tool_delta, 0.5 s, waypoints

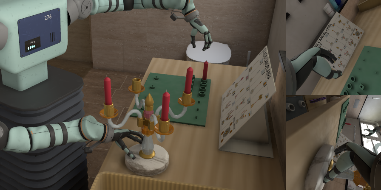R 1 782 1038, 75 59 -32, 44 -8 89, 78, tips 3 -5 103, 13 87 105, 3 84 106. L 250 561 1463, 0 100 0, -84 1 54, 34, tips 12 -16 104, 20 -63 105, 5 -63 105. Base. Camera 818, 1 48 88, 100 -2 0

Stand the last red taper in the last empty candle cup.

R505498504501501500496t510502502i505496502m500500500 L322533583500499456501t500500500i500500500m500500500 B500500500
